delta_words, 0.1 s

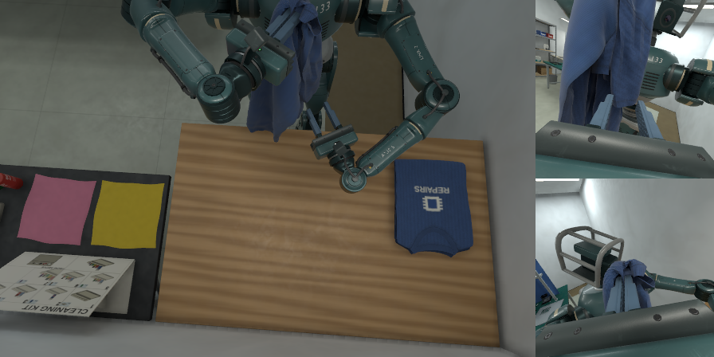R 38 496 405, 59 9 81, 81 -1 -59, 3. L 127 797 364, -40 -4 92, 92 -1 40, 40. Base. Camera 2018, -1 98 22, 100 1 0

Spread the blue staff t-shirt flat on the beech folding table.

R up 1 tipaway 0 close 2 L left 1 away 2 B500500500
